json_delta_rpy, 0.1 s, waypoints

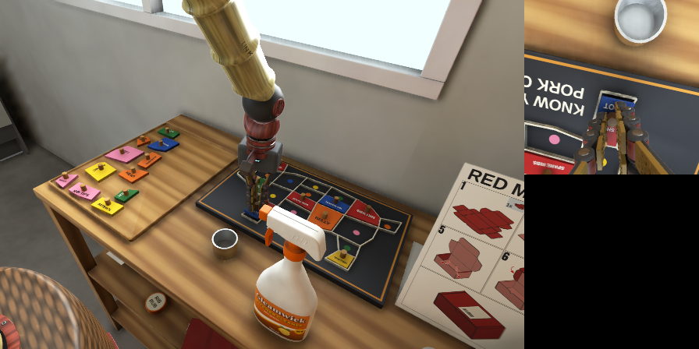R 608 71 920, 1 0 -100, -47 88 -1, 10. Base. Camera 216 -310 1450, 57 54 -63, 72 -69 6

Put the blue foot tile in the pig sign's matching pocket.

{"arm": {"position": {"x": -0.8, "y": 0.2, "z": -2.7}, "grip": 0.00}, "base": {"forward": -0.8, "left": 0.5, "turn_left": 0.0}}
